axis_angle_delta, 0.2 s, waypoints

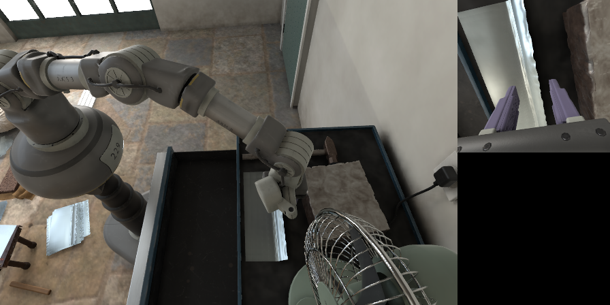R 675 -217 1019, -1 0 -100, 100 0 -1, 47. Camera 594 -489 1647, -7 57 -82, 100 1 -8

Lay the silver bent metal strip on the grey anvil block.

position: 0.2 -0.2 -1.5; rotation: -0.22 -0.97 -0.03 0.7; gripper: 4.7
